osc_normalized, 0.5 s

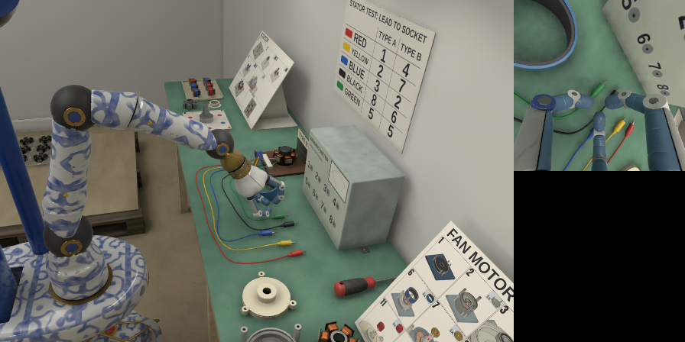R 584 -1 827, 57 -6 -82, 32 -90 29, 19, tips 0 -18 133, 15 8 132, -15 9 132. Base. Camera 283 -843 1539, 24 80 -56, 96 -26 4

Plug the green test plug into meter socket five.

[0.023, -0.019, -0.112, -0.010, 0.009, 0.111, 0.73, 0.000, 0.000, 0.000, 0.000, 0.000, 0.000, 0.000, 0.000, 0.000, 0.000, 0.000, 0.000]
